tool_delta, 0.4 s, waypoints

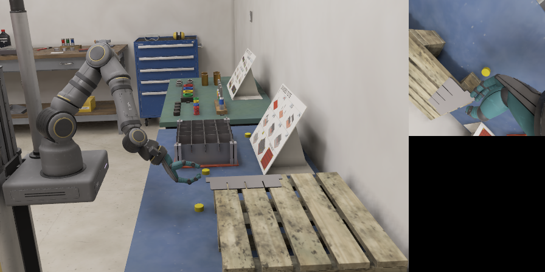R -41 532 1230, 100 0 3, 0 100 0, 18, tips 12 24 104, 20 55 106, 5 55 105. Base. Camera 1444, -1 32 95, 100 3 0

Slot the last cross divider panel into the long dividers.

R499531522499500500501t500500500i500501500 B501501500
